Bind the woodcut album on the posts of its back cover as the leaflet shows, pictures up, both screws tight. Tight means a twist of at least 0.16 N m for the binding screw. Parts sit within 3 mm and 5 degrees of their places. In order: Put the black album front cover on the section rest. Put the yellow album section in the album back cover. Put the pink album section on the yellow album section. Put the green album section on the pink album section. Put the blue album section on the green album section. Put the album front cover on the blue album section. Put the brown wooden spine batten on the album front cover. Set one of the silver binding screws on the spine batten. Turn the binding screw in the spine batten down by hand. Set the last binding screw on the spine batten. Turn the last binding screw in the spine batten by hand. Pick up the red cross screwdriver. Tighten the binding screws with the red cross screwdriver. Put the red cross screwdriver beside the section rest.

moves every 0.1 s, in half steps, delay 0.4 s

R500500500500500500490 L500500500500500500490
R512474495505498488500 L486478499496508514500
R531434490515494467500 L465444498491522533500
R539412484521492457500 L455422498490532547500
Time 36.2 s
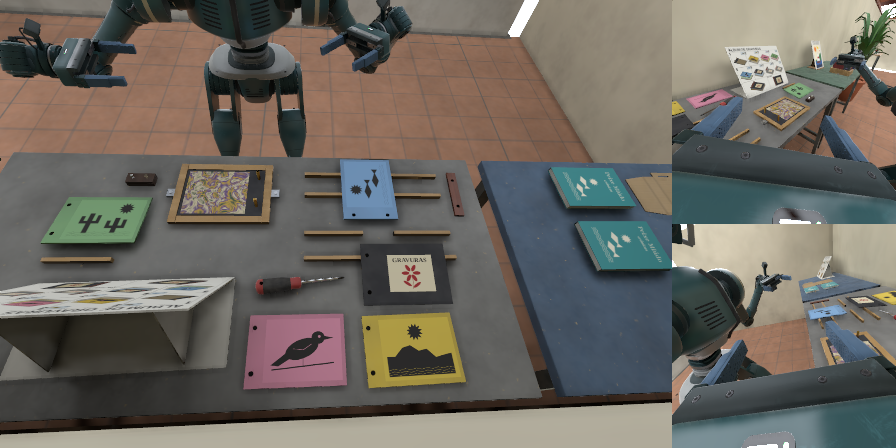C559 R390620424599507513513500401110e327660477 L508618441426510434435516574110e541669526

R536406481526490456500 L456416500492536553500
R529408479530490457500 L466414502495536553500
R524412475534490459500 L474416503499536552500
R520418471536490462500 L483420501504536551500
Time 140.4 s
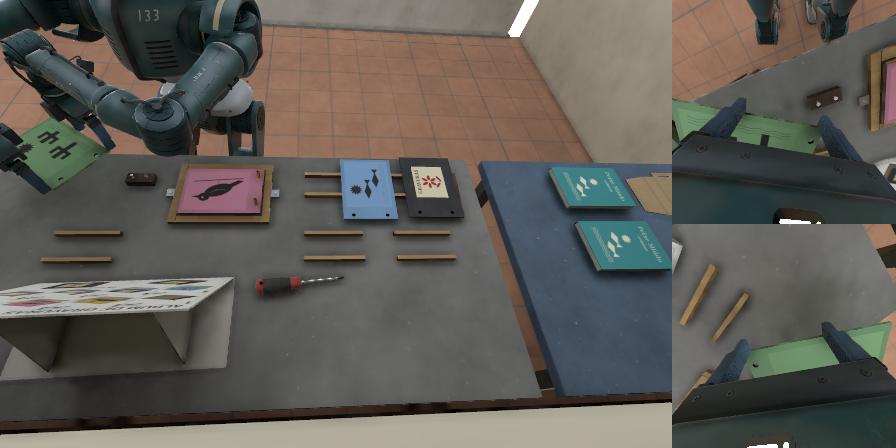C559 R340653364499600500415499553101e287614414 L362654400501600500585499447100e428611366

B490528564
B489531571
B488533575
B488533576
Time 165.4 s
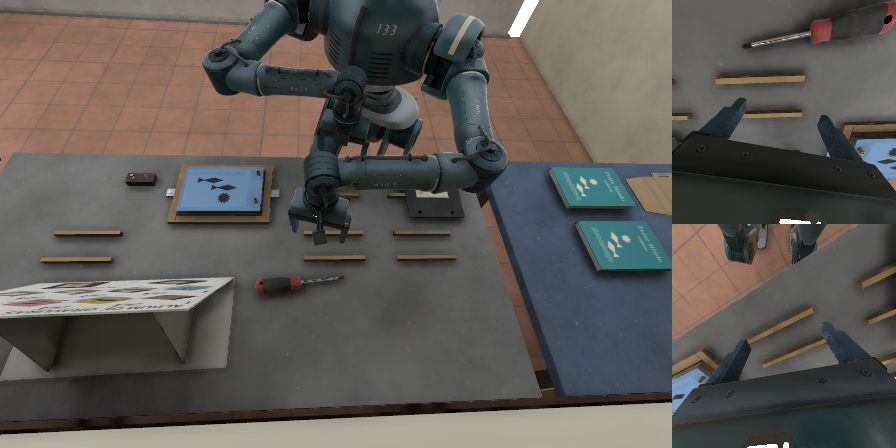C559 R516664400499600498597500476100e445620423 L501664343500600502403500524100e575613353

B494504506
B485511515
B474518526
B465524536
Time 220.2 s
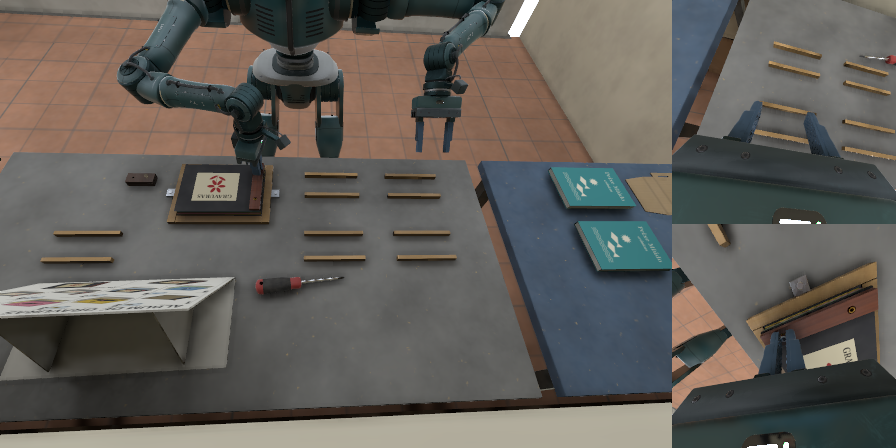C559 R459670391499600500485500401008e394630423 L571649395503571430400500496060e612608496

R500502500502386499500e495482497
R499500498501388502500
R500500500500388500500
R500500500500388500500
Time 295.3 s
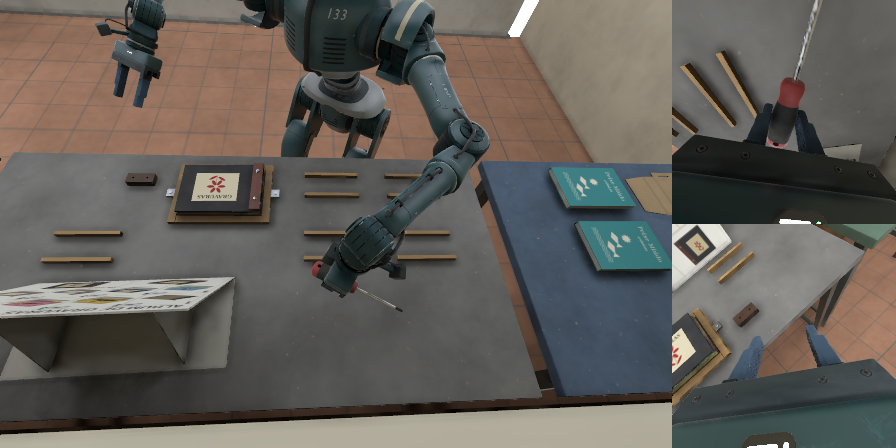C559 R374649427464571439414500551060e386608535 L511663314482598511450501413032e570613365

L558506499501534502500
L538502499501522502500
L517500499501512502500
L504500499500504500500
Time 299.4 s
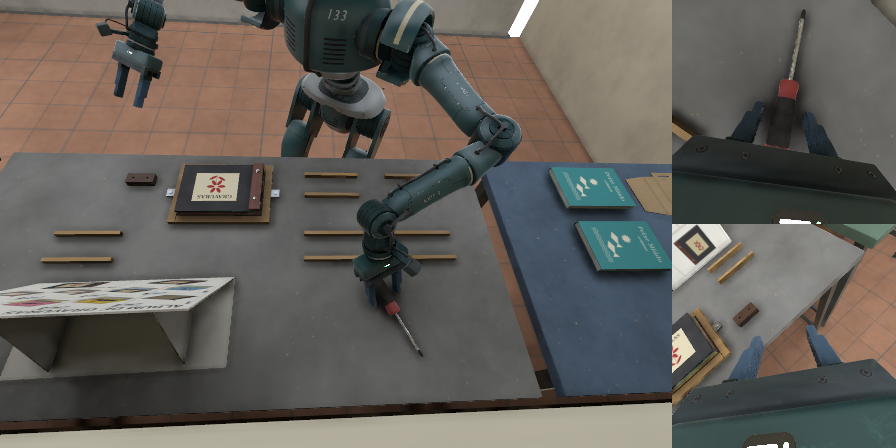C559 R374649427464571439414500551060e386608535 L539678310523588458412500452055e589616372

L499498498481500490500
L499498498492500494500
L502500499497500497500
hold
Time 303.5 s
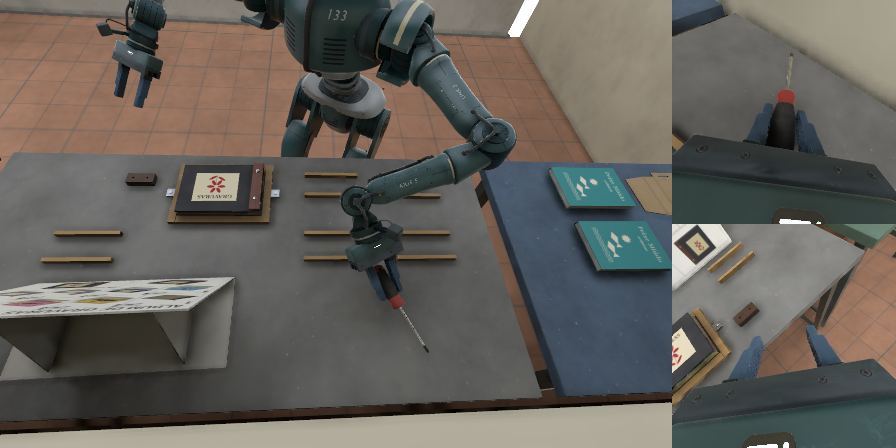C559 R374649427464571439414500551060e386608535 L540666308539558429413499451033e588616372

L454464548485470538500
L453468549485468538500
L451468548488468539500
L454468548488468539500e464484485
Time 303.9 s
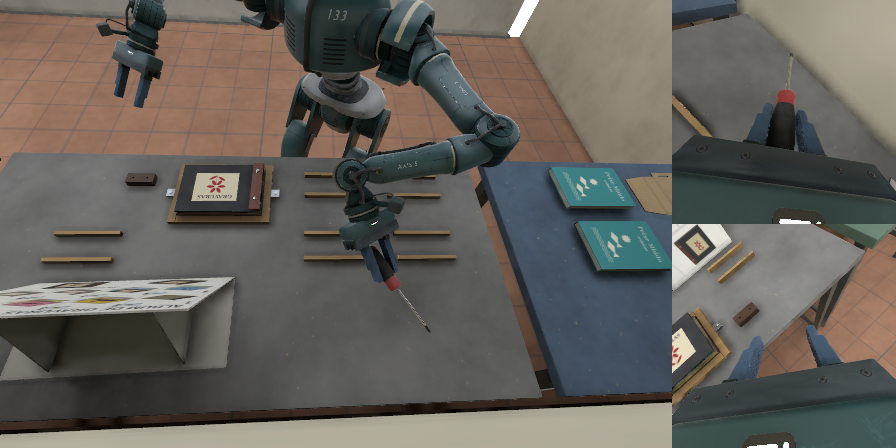C559 R374649427464571439414500551060e386608535 L534654314538560430422481441033e586613371

L454466548486468540500e463456484
L451464548485468538500e461436488
L453464549486466537500e458430490
L454466548489466537500e459434495
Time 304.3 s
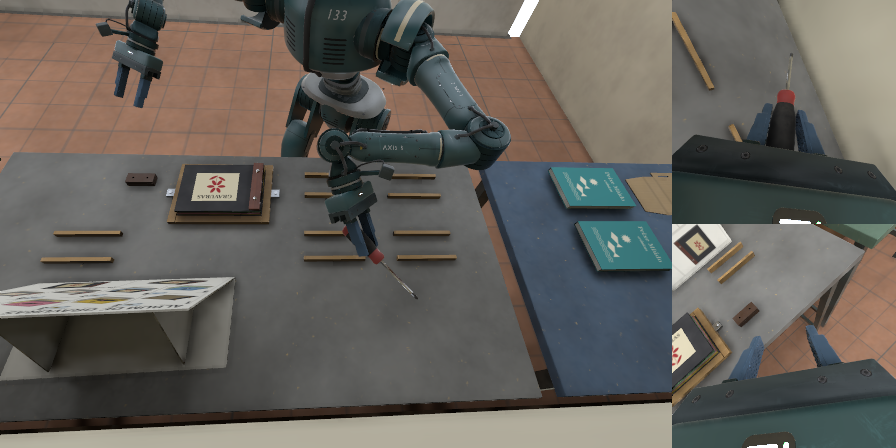C559 R374649427464571439414500551060e386608535 L525646325536564432447455429033e580614368

L454466548489466537500e457440499
L453466549489464537500e456446500
L453468549489464537500e456450503
L451474548489464537500e454448507
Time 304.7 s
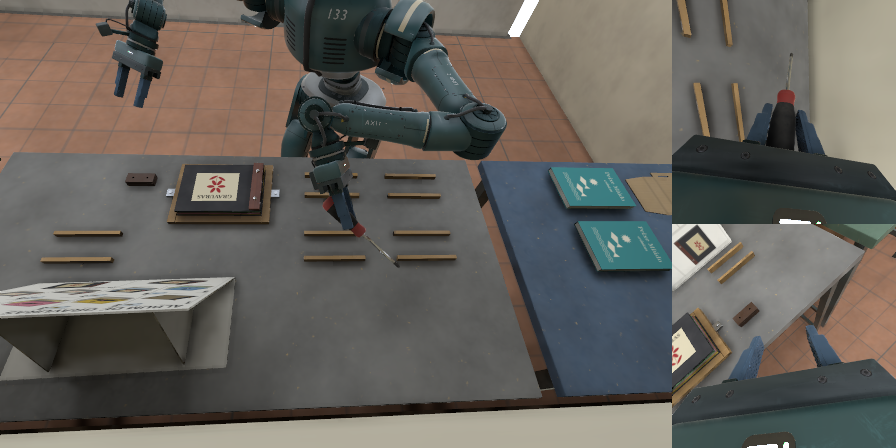C559 R374649427464571439414500551060e386608535 L515639336533568434480437425033e572602365

L451482548489464537500e454450510
L453490549491462536500e452456511
L453498549491462536500e452456514
L454500548491462536500e451454519
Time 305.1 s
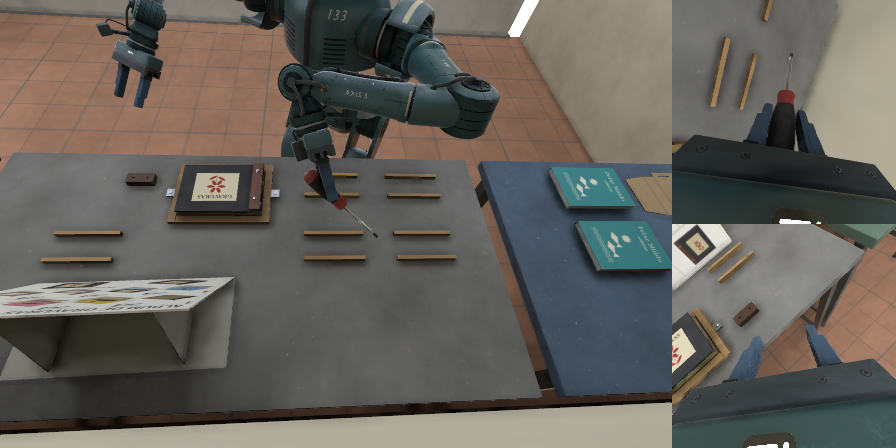C559 R374649427464571439414500551060e386608535 L505632347531572437518431430033e562590366

L454500548492462535500e452452524
R498500501500498500500 L453500549492462535500e450452528
L453500549491462533500e449452532
L453500549493460532500e450458534
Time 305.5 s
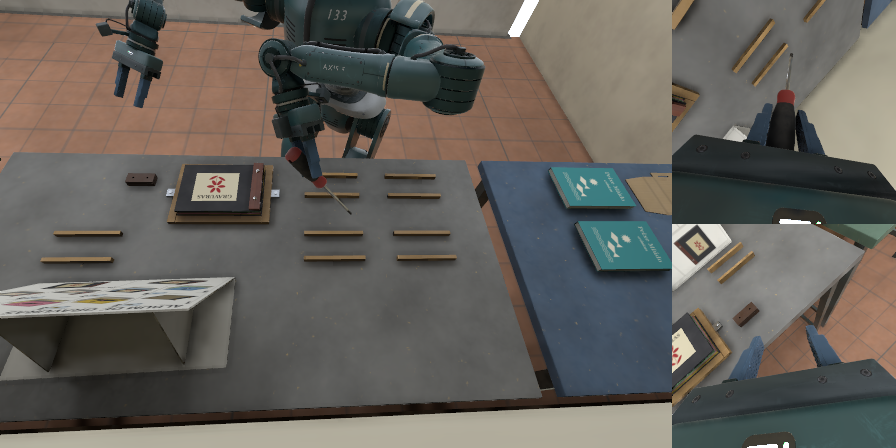C559 R374649427464571439414500551060e386608535 L495630358528575440554436445033e552580368

L453500549494460534500e452474527
L454500548494460534500
L454500548494460534500
L454502548493460532500
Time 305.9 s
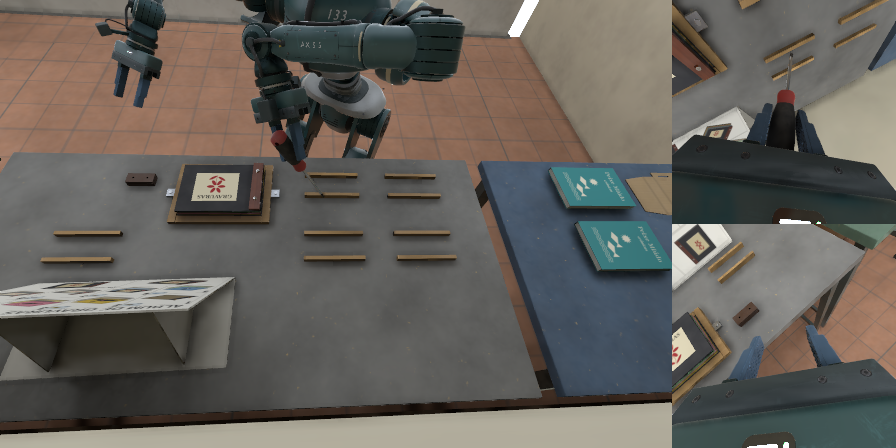C559 R374649427464571439414500551060e386608535 L485630368525579443581451468033e541569374

L453500549494460531500
L454500548496460529500
L457500543496462527500
L470502533497472521500e472494520
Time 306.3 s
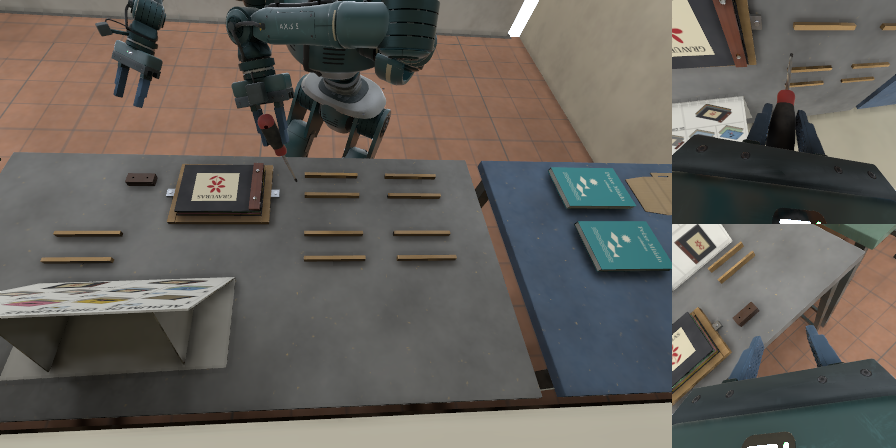C559 R374649427464571439414500551060e386608535 L476630379522582447596472497033e531566379

L481500521499482514500e484492516
L490498510
L497500503500498503500
hold
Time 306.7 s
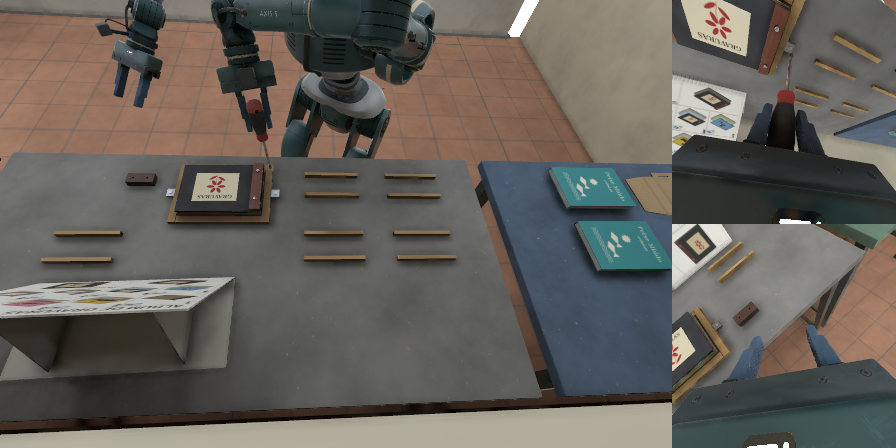C559 R374649427464571439414500551060e386608535 L466630389519584450596494526033e521566384

hold
L497502500
L493506501502502499500
L487512500503504497500
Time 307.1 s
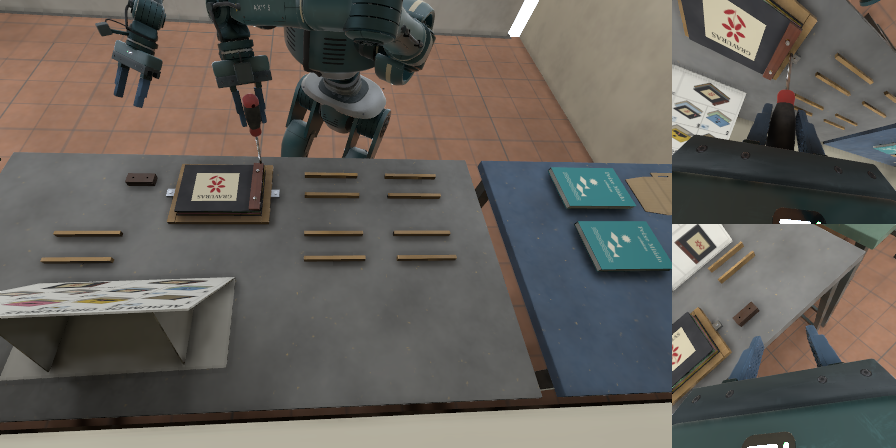C559 R374649427464571439414500551060e386608535 L463630392518585451594500534033e519565386

L484516500504504499500
L486514499503504500500
L490510500
L496504501500502500500
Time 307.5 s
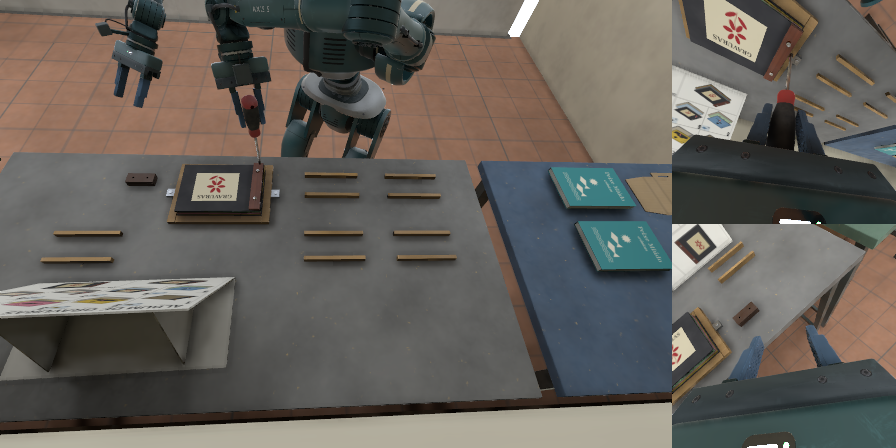C559 R374649427464571439414500551060e386608535 L462631392517586451594500533033e518565386

hold
hold
L500500497
L500502497
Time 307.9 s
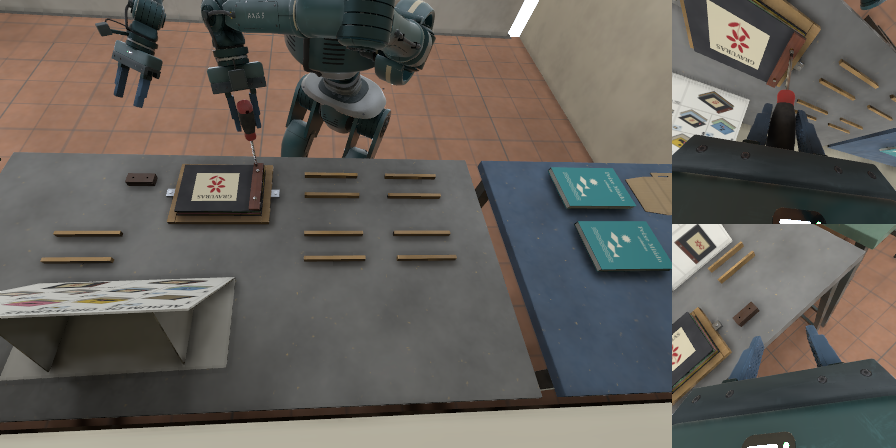C559 R374649427464571439414500551060e386608535 L460634392517586452595499531033e516567385

L502506496
L502508496
L502508496
L502508496
L502506496
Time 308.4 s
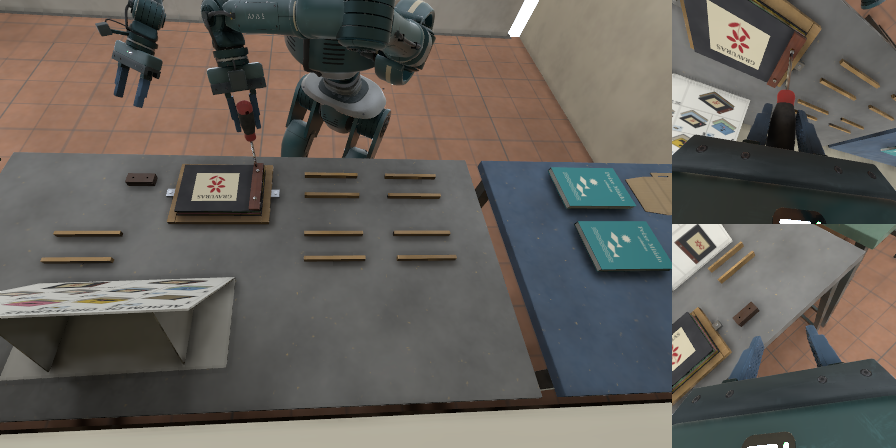C559 R374649427464571439414500551060e386608535 L460634392516586452595499531033e516567385

L502504499
hold
L500502500
hold
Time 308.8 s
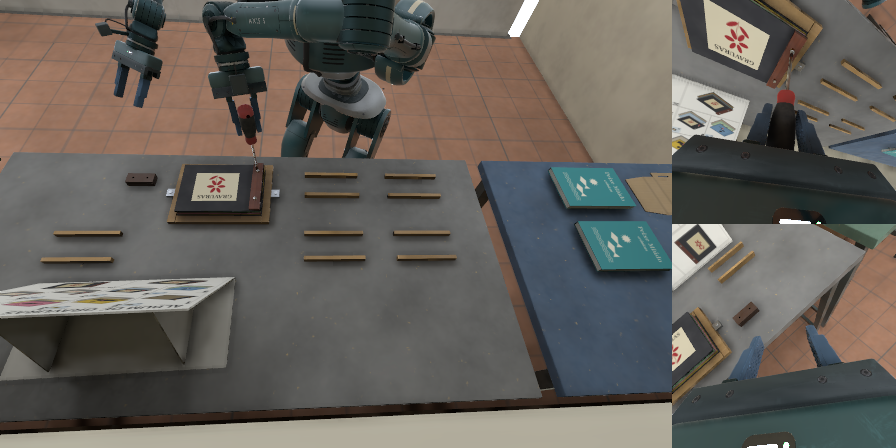C559 R374649427464571439414500551060e386608535 L460636391516586452595499531033e516568385

hold
L500502497
L500504497
L500504497
L502506499
R500502500
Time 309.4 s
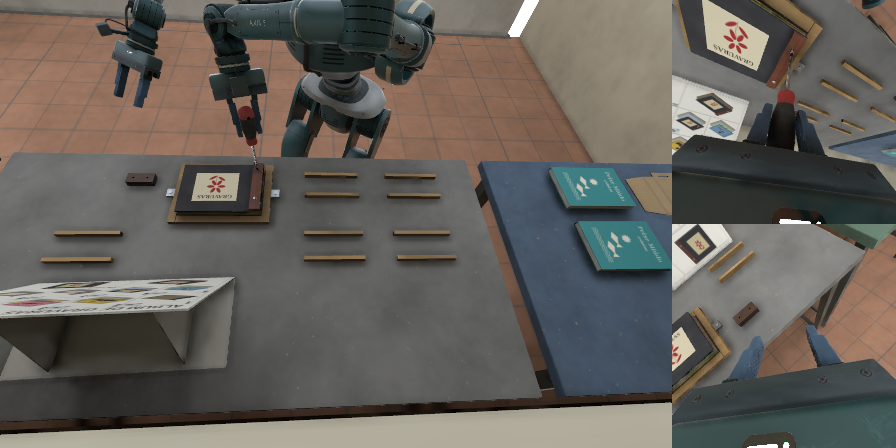C559 R374649427464571439414500551060e386608535 L460637391516587453595499531033e516569384

hold
hold
hold
hold
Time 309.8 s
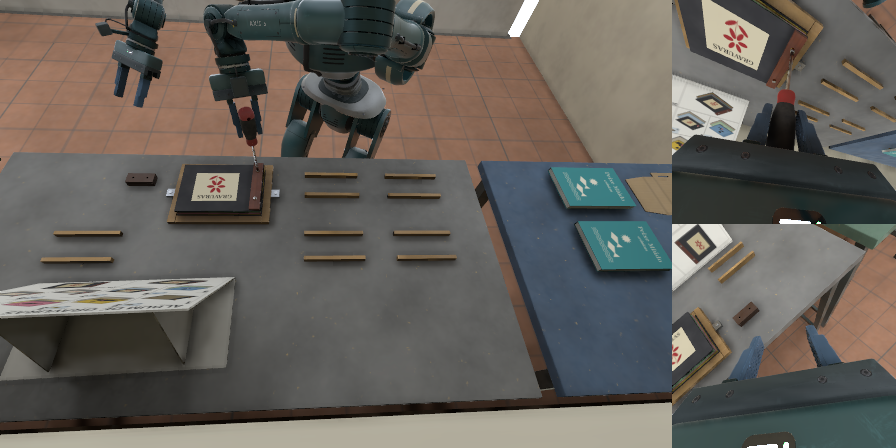C559 R374649427464571439414500551060e386608535 L460637391516586452595499531033e516569384

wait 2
L500504497500502500500
L500504497500518500500
L499504498502534499500
L500504500502540499500
L500504500502542499500
L500504500500542497500
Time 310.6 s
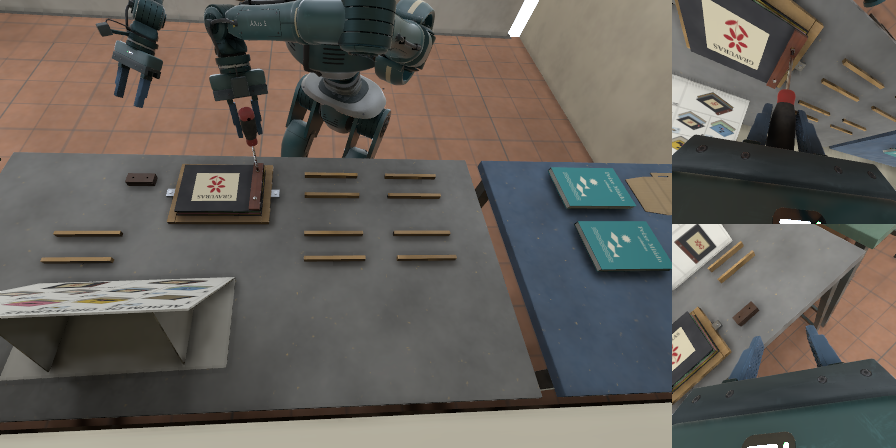C559 R374649428464571439414500551060e386608535 L460637390515586452596499529033e517569384

L500504500500542497500e528498487
L503504500500542497500
L503504500500540497500
L503504500499526496500
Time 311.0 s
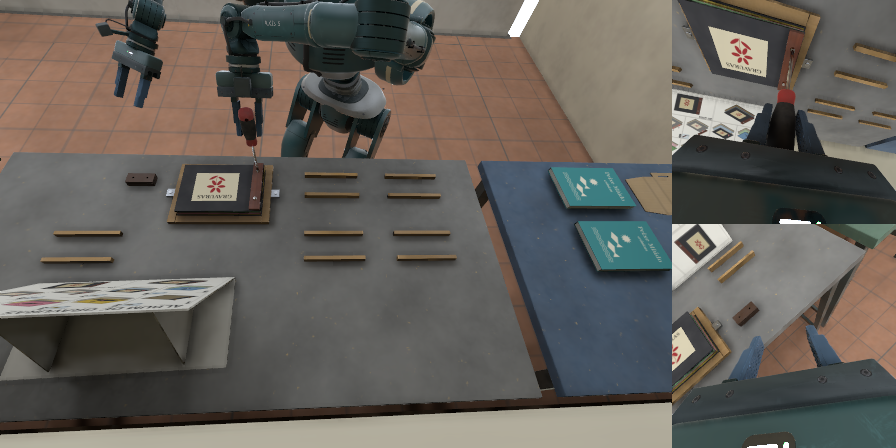C559 R374649427464571439414500551060e386608535 L460637390500586449600500499033e522569381

hold
R500500500 L503504497
hold
L503506497500502497500
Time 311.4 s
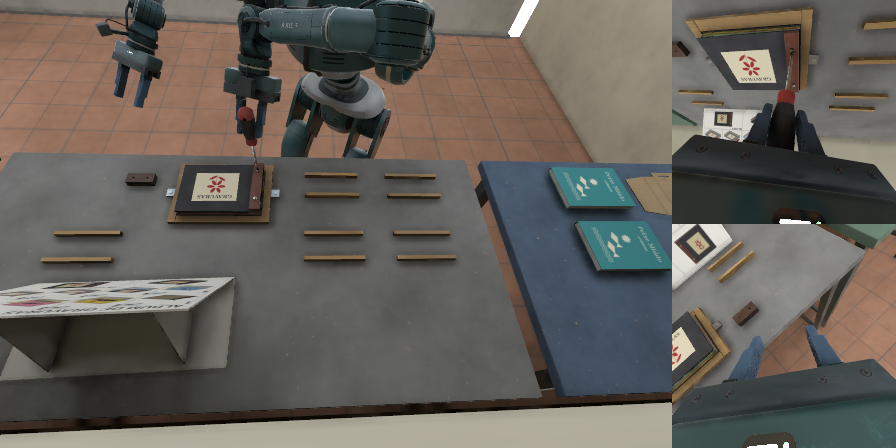C559 R374649427464571439414500551060e386608535 L460637391485586452596501471033e529569378

L503506497500514497500
L503506497499528496500
L504506499499534496500
L504506499499532496500
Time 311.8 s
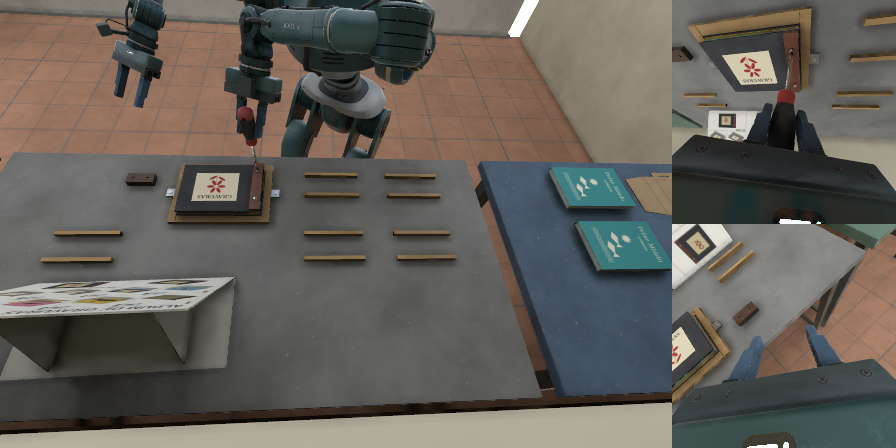C559 R374649428464571439414500551060e386608535 L460637391484586452595500469033e530569377

L503504497499520496500
hold
L503504497497502497500
hold
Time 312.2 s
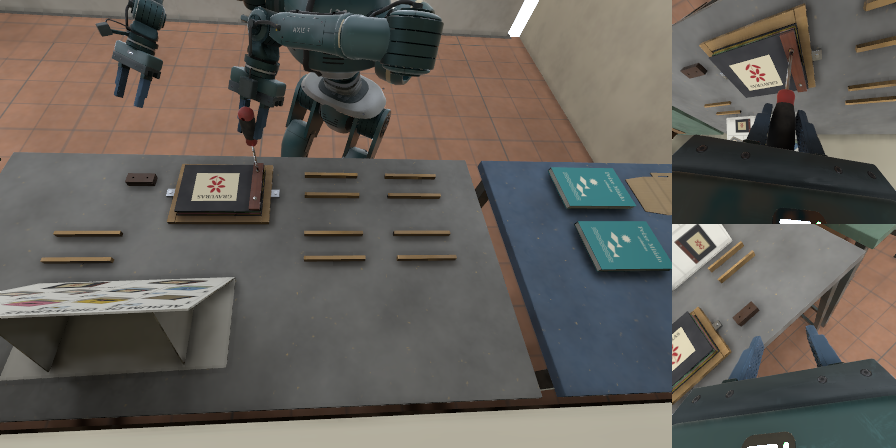C559 R374649428464571439414500551060e386608535 L460637391475586456587500451033e534570375

L503504497
L503504497499502496500
L503504497499516496500
L503504497499532498500e529508491
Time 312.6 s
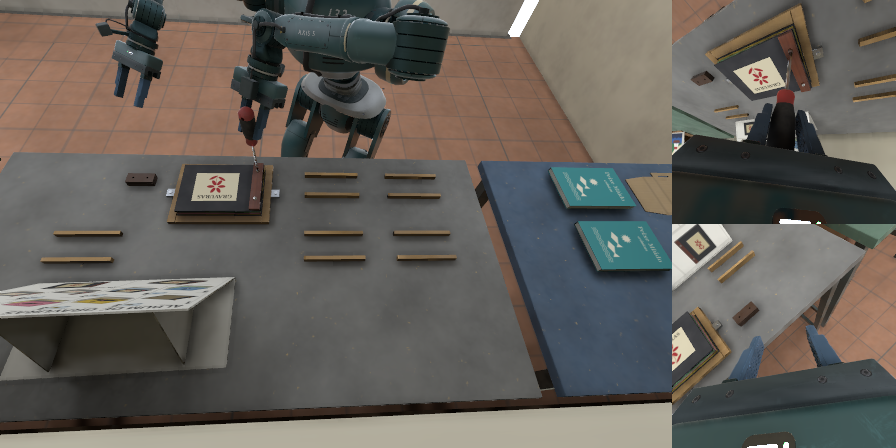C559 R374649428464571439414500551060e386608535 L460637391472586458584500445033e536571374

L502504496499540498500
L502504499497542497500
L502504499497542497500
L502504499497542497500
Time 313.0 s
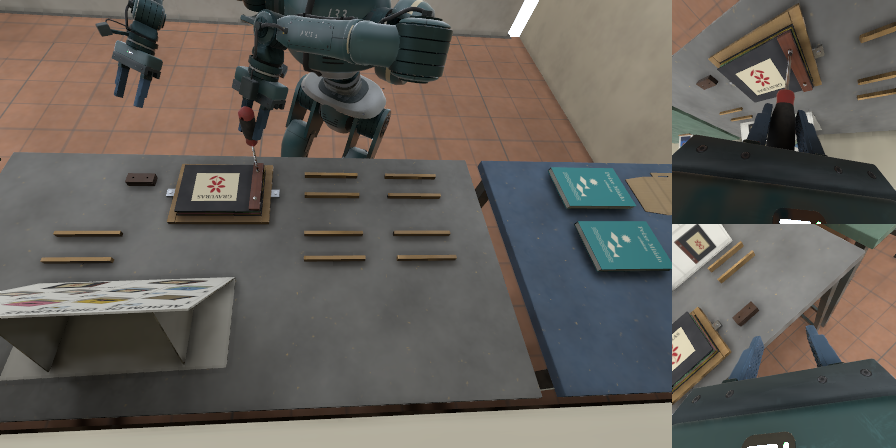C559 R374649428464571439414500551060e386608535 L460637391469587460579500438033e538572373

L502504496497544497500
L502504496497542497500
L502504496496526498500e519506498
L500504497496510498500
